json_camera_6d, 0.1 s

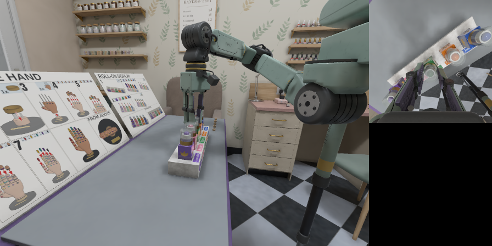R 33 -15 547, -1 96 28, 76 -17 63, 31. Base. Camera 263, 1 -96 -28
{"arm": {"position": [0.033, -0.015, 0.547], "rotation": [-0.649, -0.220, 0.728, 0.761, -0.174, 0.626], "gripper": 0.031}, "base": [0.000, 0.000, 0.000]}

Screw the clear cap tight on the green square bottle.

{"arm": {"position": [0.033, -0.015, 0.547], "rotation": [-0.258, -0.273, 0.927, 0.966, -0.061, 0.252], "gripper": 0.000}, "base": [0.000, 0.000, 0.000]}
